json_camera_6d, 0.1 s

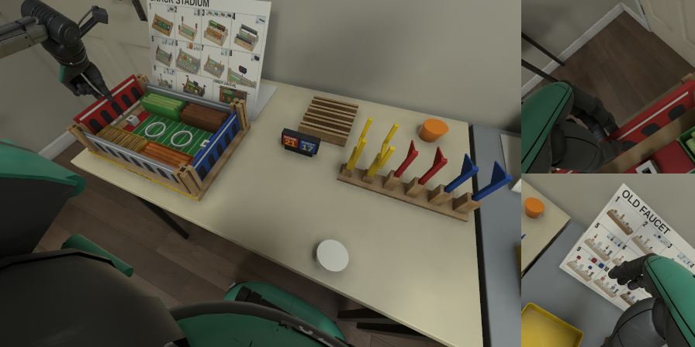R 530 41 144, 6 56 83, 42 -77 49, 96, tips 15 -12 123, 21 106 124, 4 106 125, -13 107 122, -28 104 102. L -440 -221 607, 18 55 82, 86 32 -40, 1, tips 15 -40 125, 21 -56 124, 4 -55 122, -10 -40 66, -21 -39 59. Base. Head 26 48. Camera 461, -7 -56 -82
{"right": {"position": [0.530, 0.041, 0.144], "rotation": [-0.906, -0.315, 0.283, 0.419, -0.766, 0.488], "gripper": 0.096, "thumb": [0.015, -0.012, 0.123], "index": [0.021, 0.106, 0.124], "middle": [0.004, 0.106, 0.125], "ring": [-0.013, 0.107, 0.122], "little": [-0.028, 0.104, 0.102]}, "left": {"position": [-0.440, -0.221, 0.607], "rotation": [0.480, -0.773, 0.415, 0.858, 0.317, -0.404], "gripper": 0.001, "thumb": [0.015, -0.040, 0.125], "index": [0.021, -0.056, 0.124], "middle": [0.004, -0.055, 0.122], "ring": [-0.010, -0.040, 0.066], "little": [-0.021, -0.039, 0.059]}, "base": [0.000, 0.000, 0.000], "head": [0.455, 0.837]}

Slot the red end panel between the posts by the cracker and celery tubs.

{"right": {"position": [0.530, 0.041, 0.144], "rotation": [-0.906, -0.315, 0.283, 0.419, -0.766, 0.488], "gripper": 0.096, "thumb": [0.015, -0.012, 0.123], "index": [0.021, 0.106, 0.124], "middle": [0.004, 0.106, 0.125], "ring": [-0.013, 0.107, 0.122], "little": [-0.028, 0.104, 0.102]}, "left": {"position": [-0.438, -0.209, 0.626], "rotation": [0.481, -0.773, 0.414, 0.858, 0.318, -0.403], "gripper": 0.000, "thumb": [0.015, -0.052, 0.120], "index": [0.021, -0.051, 0.122], "middle": [0.004, -0.050, 0.119], "ring": [-0.011, -0.040, 0.066], "little": [-0.021, -0.039, 0.059]}, "base": [0.000, 0.000, 0.000], "head": [0.454, 0.837]}
